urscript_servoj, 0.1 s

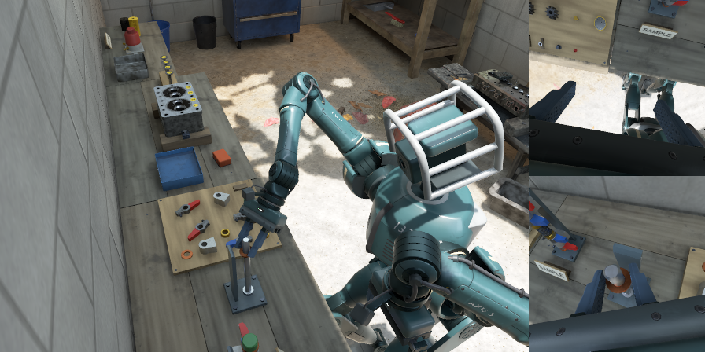R joints 141 34 -125 118 -90 38 55, 486 -51 1001, 59 39 -71, 54 -84 -1, 34. L joints 170 52 -132 93 134 -115 33, 328 332 1155, 0 0 -100, 0 -100 0, 110. Torso joints 252. Base. Camera 642 637 1844, -22 -73 -65, -96 29 0
servoj([2.4628, 0.5882, -2.1737, 2.0565, -1.5768, 0.6685, 0.9630]) # right
rq_move(176) # right
servoj([2.9634, 0.9132, -2.3036, 1.6230, 2.3348, -2.0125, 0.5813]) # left
rq_move(0) # left
set_torso([0.252])
set_base([0.000, 0.000, 0.0000])

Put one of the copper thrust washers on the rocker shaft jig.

servoj([2.3362, 0.5914, -2.1960, 2.1147, -1.8529, 0.6469, 1.1572]) # right
rq_move(203) # right
servoj([2.9627, 0.9146, -2.3043, 1.6255, 2.3340, -2.0106, 0.5819]) # left
